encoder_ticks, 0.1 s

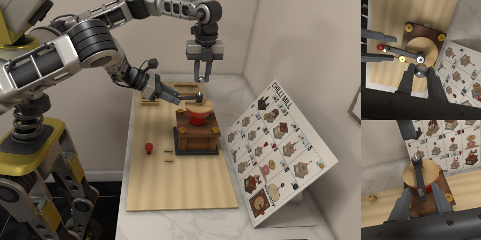R joints 119 -13 -120 102 -132 72 125, 469 125 209, 87 15 -47, 17 -99 0, 39. L joints 114 19 -106 61 -67 94 141, 549 136 287, 1 0 -100, 98 21 1, 24. Torso joints 479. Camera 531 -693 706, -4 81 -58, 99 9 6
3398,1895,681,3212,550,2870,3467,39,3344,2270,846,2740,1285,3123,3656,24,479

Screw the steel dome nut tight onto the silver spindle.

3398,1895,681,3212,550,2870,3467,15,3340,2272,844,2745,1283,3118,3658,14,479
